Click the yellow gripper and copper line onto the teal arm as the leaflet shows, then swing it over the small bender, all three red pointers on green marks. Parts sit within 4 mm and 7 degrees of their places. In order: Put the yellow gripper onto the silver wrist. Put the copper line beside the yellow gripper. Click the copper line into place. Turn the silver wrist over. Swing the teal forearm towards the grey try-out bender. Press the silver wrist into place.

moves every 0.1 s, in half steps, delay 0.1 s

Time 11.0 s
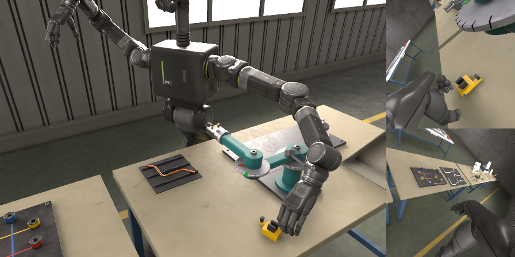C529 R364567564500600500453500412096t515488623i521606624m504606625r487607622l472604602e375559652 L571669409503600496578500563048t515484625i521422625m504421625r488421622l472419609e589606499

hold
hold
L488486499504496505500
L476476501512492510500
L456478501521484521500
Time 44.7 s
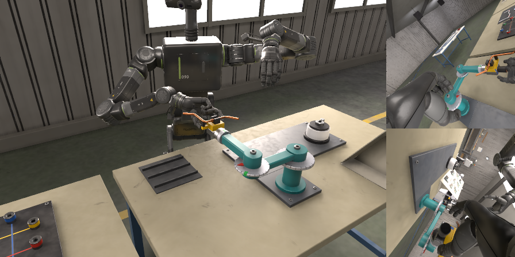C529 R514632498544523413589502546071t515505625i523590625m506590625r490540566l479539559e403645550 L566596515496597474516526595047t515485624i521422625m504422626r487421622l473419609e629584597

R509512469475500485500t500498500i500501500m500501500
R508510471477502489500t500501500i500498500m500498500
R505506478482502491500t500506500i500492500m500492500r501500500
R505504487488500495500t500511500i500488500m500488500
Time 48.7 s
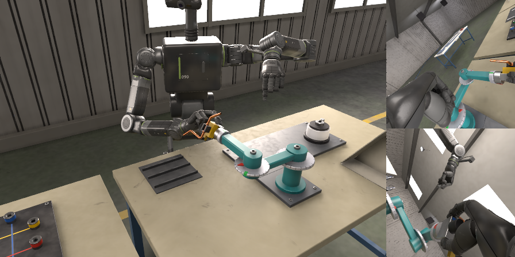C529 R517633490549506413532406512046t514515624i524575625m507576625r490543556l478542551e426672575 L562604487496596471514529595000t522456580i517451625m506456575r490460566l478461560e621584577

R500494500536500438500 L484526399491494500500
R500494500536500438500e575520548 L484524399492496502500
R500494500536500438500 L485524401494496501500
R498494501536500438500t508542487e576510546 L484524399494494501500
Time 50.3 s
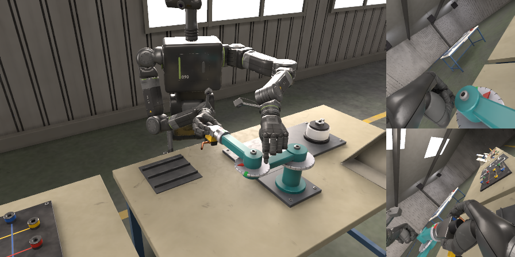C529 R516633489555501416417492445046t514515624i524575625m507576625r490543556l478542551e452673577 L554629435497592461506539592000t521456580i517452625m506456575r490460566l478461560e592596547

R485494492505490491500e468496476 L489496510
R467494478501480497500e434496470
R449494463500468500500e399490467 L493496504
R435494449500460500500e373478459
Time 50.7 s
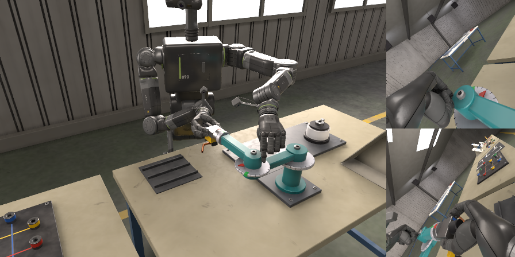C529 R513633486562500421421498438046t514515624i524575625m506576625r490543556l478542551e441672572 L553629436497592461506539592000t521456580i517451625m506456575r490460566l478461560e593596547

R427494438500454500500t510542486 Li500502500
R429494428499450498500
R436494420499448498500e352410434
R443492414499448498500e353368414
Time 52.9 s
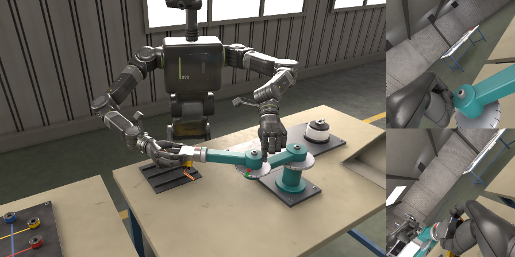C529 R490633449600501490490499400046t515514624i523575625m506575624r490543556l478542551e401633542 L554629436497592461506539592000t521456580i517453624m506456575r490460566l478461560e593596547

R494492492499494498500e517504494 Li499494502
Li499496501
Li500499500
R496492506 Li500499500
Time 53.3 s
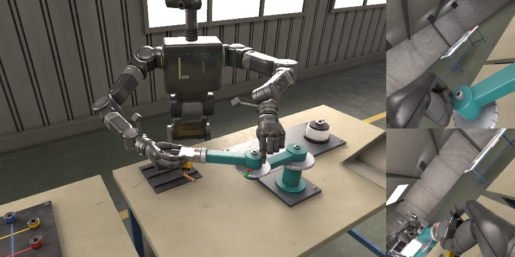C529 R490633447600500493493498400046t515514624i523575625m506575624r490543556l478542551e403634542 L552629436497592461506539592000t521456580i516447626m506456575r490460566l478461560e593596547

R495492509500502500500 Li500501500
R495492509t510543485m499482495 Li500502499
Li501503499
hold
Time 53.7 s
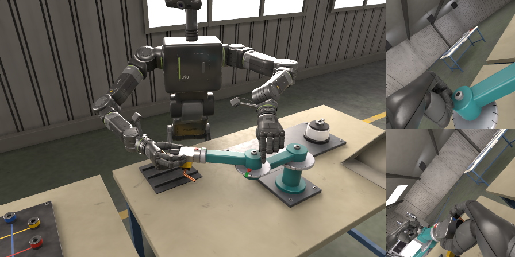C529 R490633448600500492492498400046t515515624i523575625m505575625r490543556l478542551e402634543 L552629436497592461506539592000t521456580i516447626m506456575r490460566l478461560e593596547

Li501504499
Li500505499
R500494504500500500500
hold
Li501506498
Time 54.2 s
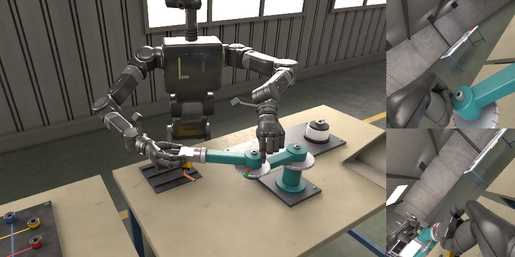C529 R490633448600500491491497400046t515515624i523575625m505575625r490543556l478542551e402634543 L552629436497592461506539592000t521456580i517449625m506456575r490460566l478461560e593596547

Li501507498
R500494504500500500500 Li501507498
hold
Li501508497
Li501508497
R499496503t507531493i499486498m500487497
Rt502509499i500496499m500496499
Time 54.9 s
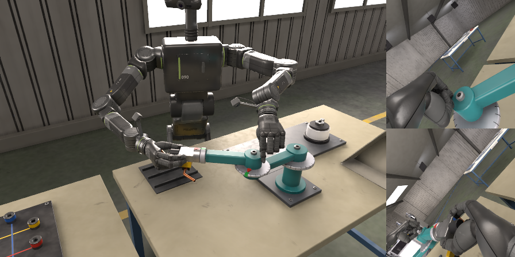C529 R489633448600501491491497400046t515515624i523575625m505575625r490543556l478542551e402635543 L552629435497592461506539592000t521456580i517452624m506456575r490460566l478461560e593596547

R502496504t500499500i500501500m500501500
Rt500499500i500501500m500501500 Li501504499
Rt501499500i500502500m500502500
Rt501499500i500503500m500503500 L498498505i501504499
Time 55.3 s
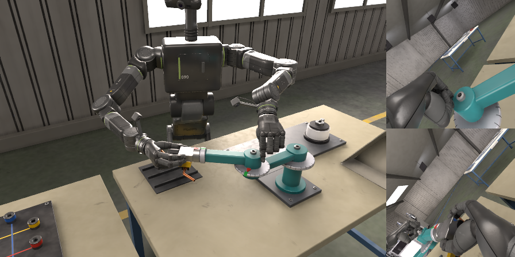C529 R489632448600500491491497400051t514511624i523577625m505577625r490543555l478542551e402634543 L552629436497592461506539592000t521456580i517453624m506456575r490460566l478461560e593596547

Rt501495499i500506500m500506500r500499502l500499501
Rt501492499i500510500m501510500r500499504l500499504
Rt500495500i501507500m501506500r500498507l501498506
Rt500499501i501502500r500500505l501500504 Li500503499
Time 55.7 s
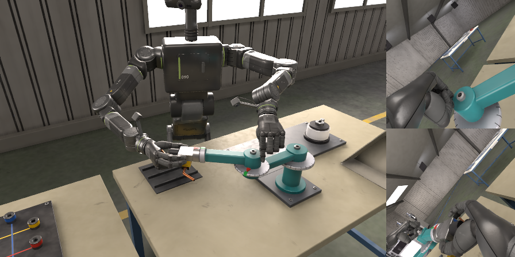C529 R490632448600500491491497400065t516505624i523586625m505585625r490542559l478540553e402634543 L552629436497592461506539592000t521456580i518454624m506456575r490460566l478461560e593596547

R497498504t499499501i500503500m501503500r500500504l500500503
R482496504502498499500t500495500i500508500m500508500r500500502l500500502
R464492509i500507500r500500502e481500511 Li500501499
R445486511t500496500m500505500r500500502l501500501e472504520
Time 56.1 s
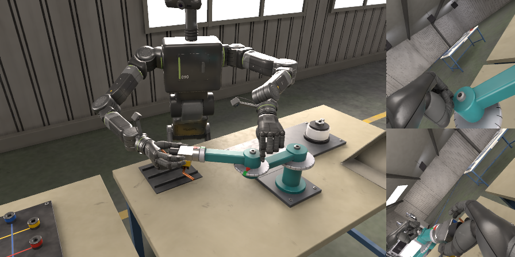C529 R488632448600500492492498400075t515502624i524592625m506592625r490541564l478540558e400634544 L552629436497592461506539592000t521456580i518455624m506456575r490460566l478461560e593596547

R435476514496500500500l501500501e470510526
R431454514479498503500r500499501e485526529 Li500501500
R437436517462496505500l500499501
R450422516451498504500r500499501 L498498505
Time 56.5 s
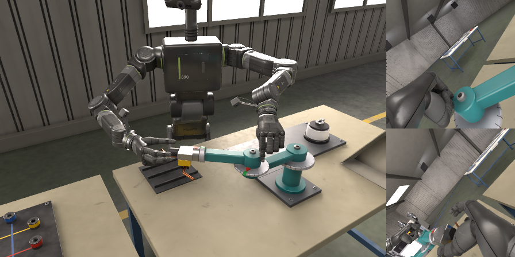C529 R475626451600501493493490401080t515499624i524594625m506594625r490541566l479540559e396638549 L552629436497592461506539592000t521456580i518455624m506456575r490460566l478461560e593596547

R463414516444498503500 L494498510i499500500
R471408514444500503500 L483498524i499499500
R473412513447502501500 L468498540502500499500
R479428512460502500500 L456498557
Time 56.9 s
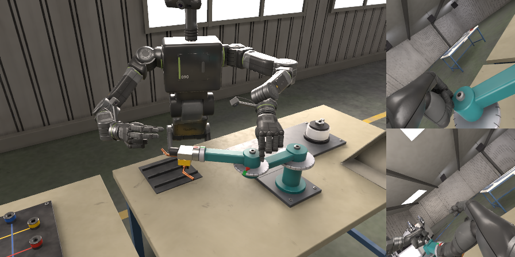C529 R468610453600502493494455411080t515499624i524594625m506594625r490540566l478539559e401642549 L551629438497592461506539592000t521456580i517451625m506456575r490460566l478461560e594596548

R486448511475500499500 L452496570503498501500i500501500
R492470506 L453498581503498501500
L457498590504498500500e528494520
L465498597e532490524
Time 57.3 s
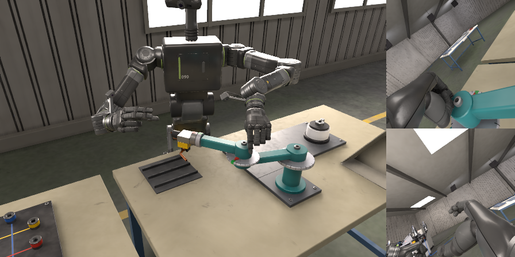C529 R465601454600501492494441419080t515499624i524594625m506594625r490540566l478539559e402642548 L543629452498593463505537593000t521456580i517450625m506456575r490460566l478461560e600596552

L470498603504500500500i500503499
L477498607504500500500
L485502607
L504508605505498497500t502501501i501505498e542500540
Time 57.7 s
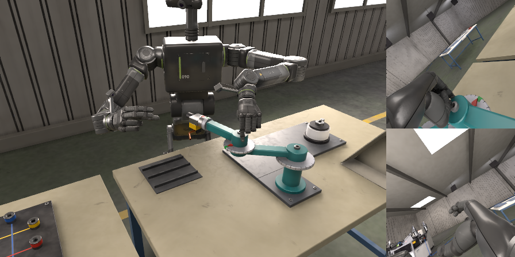C529 R466601454600500493494442419080t515499624i524594625m506594625r490540566l478539559e403642548 L540628471498593464504536593000t520455580i517449626m506456575r490460566l478461560e607595558

L520508601506498499500i501506498e542496546
L537506600t501501501e551498560
L549502596504498500500e553498568
L559500589504498500500t499500500e549498574
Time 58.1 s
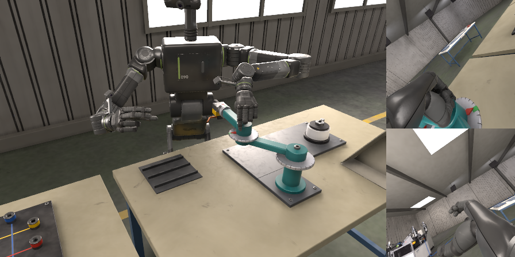C529 R465601454600500492494442419080t515499624i524594625m506594625r490540566l478539559e402642548 L544629490499594467503534594000t522456580i517452624m506456575r490460566l478461560e617595569

L564498582504496500500e552496584
L572498574504498500500i500502499
L577498567504498500500
L584498559i500501499
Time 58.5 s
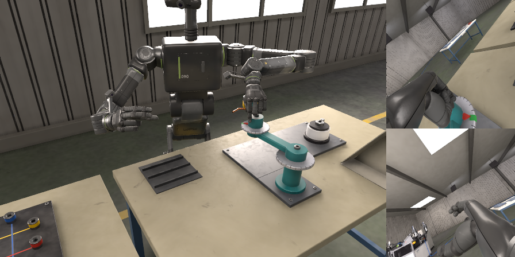C529 R465601454600500492494442419080t515499624i524594625m506594625r490540566l478539559e403642548 L557629505499595469502531595000t521456580i517453624m506456575r490460566l478461560e627594587

L587498551504498500500
L587498542i500502499
L585498532i500501499
L575498521502498499500i500501499
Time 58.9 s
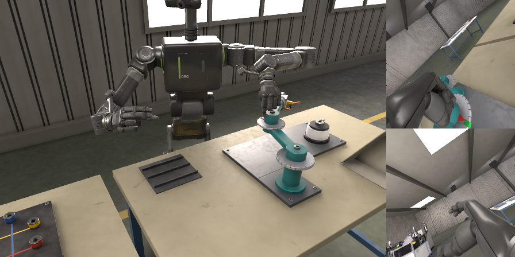C529 R465601454600500492494442419080t515499624i524594625m506594625r490540566l478539559e403642548 L573629515499596471501529596000t521456580i518455623m506456575r490460566l478461560e632595608

L562496512i499497500
L545496505502498499500i499496501
L528496502i499495501
L513498500i499495501
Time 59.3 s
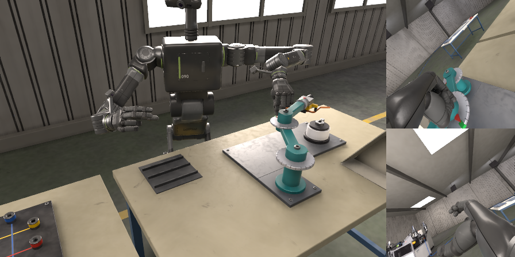C529 R465601454600500492494442419080t515499624i524594625m506594625r490540566l478539559e403642548 L584629517500596472500528596000t521456580i518455623m506456575r490460566l478461560e633596616

hold
hold
L498496501i499495501
L489482501i498494501
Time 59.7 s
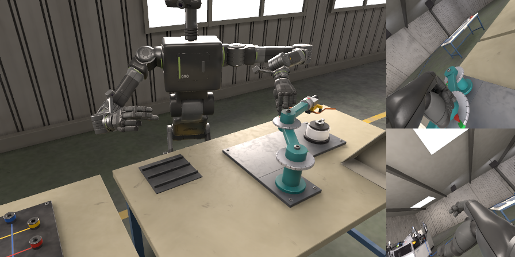C529 R465601454600500492494442419080t515499624i524594625m506594625r490540566l478539559e403642548 L585629517500596472500528596000t521456580i518455624m506456575r490460566l478461560e633596617

L479462503i498493502
L479434503503500501500i499495501
L486410509i500498501
L498402528506498499500i500499500
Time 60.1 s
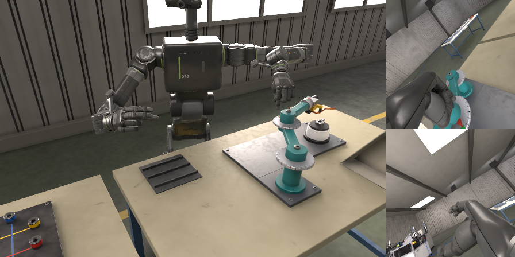C529 R465601454600500492494442419080t515499624i524594625m506594625r490540566l478539559e403642548 L582618518500596473499527596000t521456580i517452625m506456575r490460566l478461560e633594613

L505408551506498499500i500499500
L512418570509498500500i500501500
L514424580509498500500i500502500
L513428581509498500500
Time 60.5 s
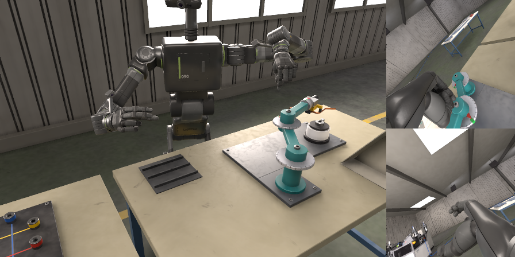C529 R465601454600500492494442419080t515499624i524594625m506594625r490540566l478539559e403642548 L584601530500598478498522598000t521456580i517452625m506456575r490460566l478461560e633592617

L513434576509498500500i500501500
L510448562
L508464543504498500500
L502480523i500499500
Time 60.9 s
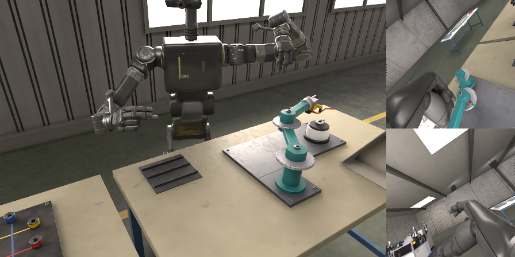C529 R465601454600500492494442419080t515499624i524594625m506594625r490540566l478539559e403642548 L587591542501598482497518598000t521456580i517453624m506456575r490460566l478461560e633591621

hold
hold
hold
hold
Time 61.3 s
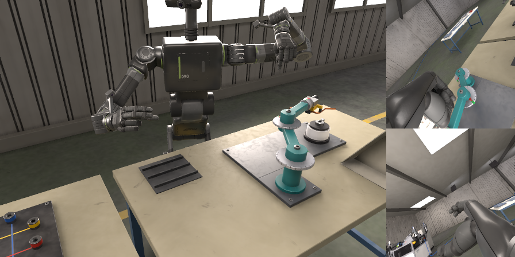C529 R465601454600500492494442419080t515499624i524594625m506594625r490540566l478539559e403642548 L587590543501598482496518598000t521456580i517452624m506456575r490460566l478461560e633591621

L516510510496506502500
L536522523493512504500e495538580
Re497502499 L561536539486522507500e480566623
L575546548480530510500e463584643
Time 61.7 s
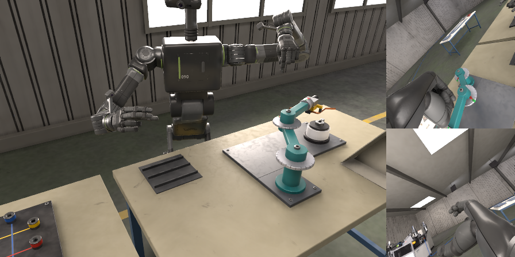C529 R465602454600500493494442419080t515499624i524594625m506594625r490540566l478539559e403642548 L593594547497598478504522598000t521456580i517452624m506456575r490460566l478461560e631598634

L584550553473534513500
L584554555469536513500
L585554552464538513500e437586586
L584554550461538512500e448584548
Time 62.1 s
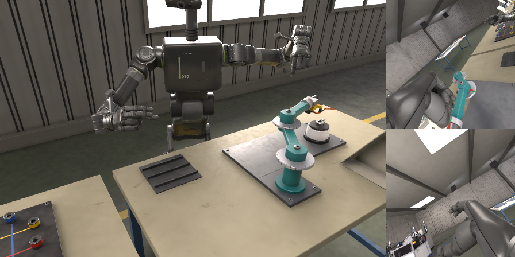C529 R465601455600500492494442419080t515499624i524594625m506594625r490540566l478539559e403642548 L609605557481590462523542588000t521456580i517452624m506456575r490460566l478461560e620615658

L584554548461538512500e460580519
L584556550462534509500e472570498
L581560547464530509500e481560485
L573566540468526507500
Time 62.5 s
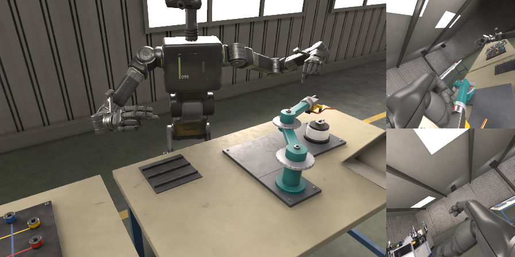C529 R465601455600500492494442419080t515499624i524594625m506594625r490540566l478539559e402642548 L625615566463576446537565566000t521456580i517452624m506456575r490460566l478461560e613630660

L551574522476520505500
L528578502484514503500
L508562489
L498544487
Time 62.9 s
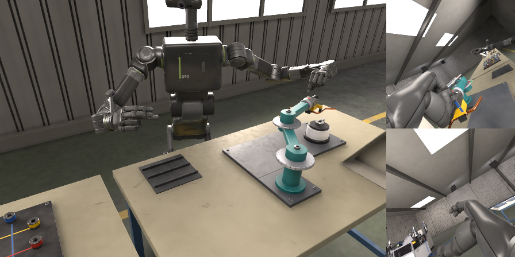C529 R466601455600500492494442419080t515499624i524594625m506594625r490540566l478539559e403642548 L632630568454567441540575553000t521456580i517452624m506456575r490460566l478461560e612636656

L495522489
L497508490
L499500489500500500500
L498496492
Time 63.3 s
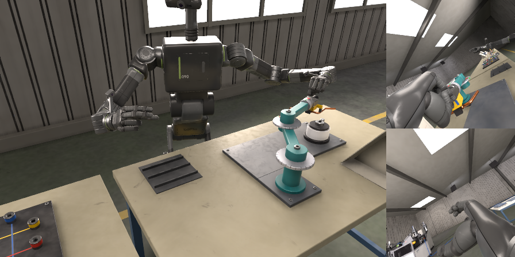C529 R465601455600500492494442419080t515499624i524594625m506594625r490540566l478539559e403642548 L632633566455567441541574553000t521456580i517452624m506456575r490460566l478461560e612636655

L497496495
hold
hold
L497498499
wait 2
L498498496
hold
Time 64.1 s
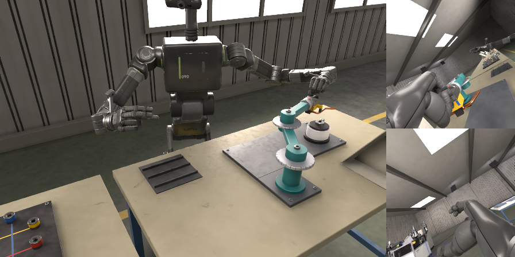C529 R465601455600500492494442419080t515499624i524594625m506594625r490540566l478539559e403642548 L632633565454567441541574553000t521456580i517452624m506456575r490460566l478461560e613636654

hold
hold
L496498497
L497498495
L499498494
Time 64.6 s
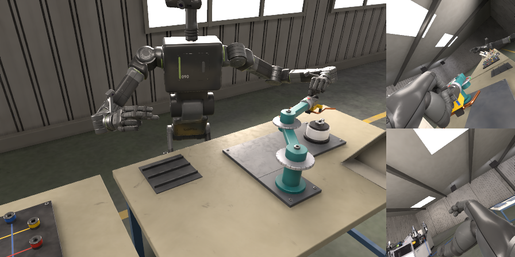C529 R465601455600500492494442419080t515499624i524594625m506594625r490540566l478539559e403642548 L632633565454567441541574553000t521456580i517452624m506456575r490460566l478461560e613636654

L501498493i499497501
L503498492499502498500
L503496492
hold
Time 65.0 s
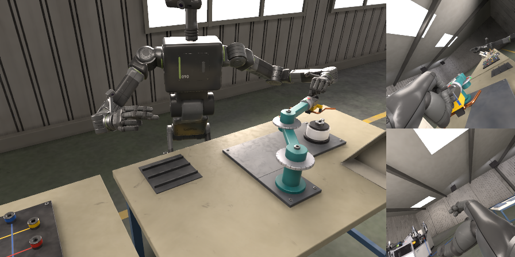C529 R465601455600500492494442419080t515499624i524594625m506594625r490540566l478539559e403642548 L633633564454567441542574553000t521456580i517453624m506456575r490460566l478461560e614636653

L502498495500502500500
L500498496
hold
hold
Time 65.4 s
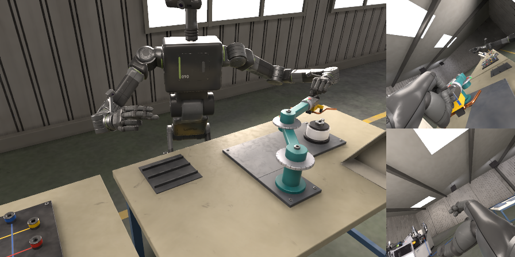C529 R465601455600500492494442419080t515499624i524594625m506594625r490540566l478539559e403642548 L633633563454567442542574552000t521456580i517453624m506456575r490460566l478461560e615635652

L497490512
L498478528502498499500
L499448534504496498500i500501500
L494422529510494497500
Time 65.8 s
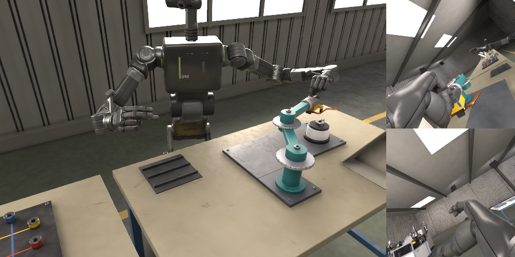C529 R465601455600500492494442419080t515499624i524594625m506594625r490540566l478539559e403642548 L634628567455568442542573553000t521456580i517450625m506456575r490460566l478461560e614634655

L469410504520486495500
L438416477530478492500e503462525
L416426456535472490500e507456523
L408434447537466489500e516440514
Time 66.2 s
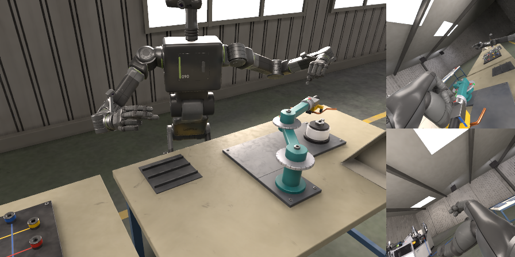C529 R465601455600500492494442419080t515499624i524594625m506594625r490540566l478539559e403642548 L624612565466580450537560571000t521456580i517452625m506456575r490460566l478461560e615626660

L405440442539464488500e530424499
L402440441538460486500e542414473
L402444441536460487500e553412441
L403442443532458489500e561414406
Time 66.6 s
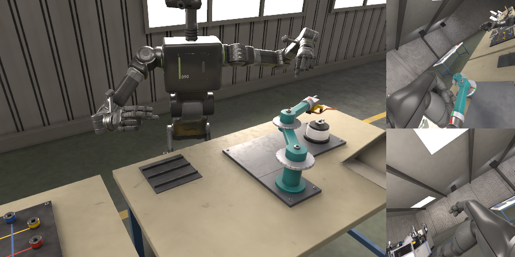C529 R465601455600500492494442419080t515499624i524594625m506594625r490540566l478539559e403642548 L606602555486593467521536591000t521456580i517452625m506456575r490460566l478461560e623610655

L408446443528460489500
L411446445522464489500
L430456456514474493500
L449468469509482496500
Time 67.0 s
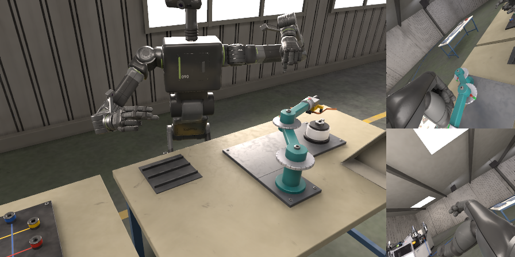C529 R465601454600500492494442419080t515499624i524594625m506594625r490540566l478539559e403642548 L590592545499598480500520598000t521456580i517452625m506456575r490460566l478461560e632595628

L473482486
hold
L499498503
L499498503500500500500
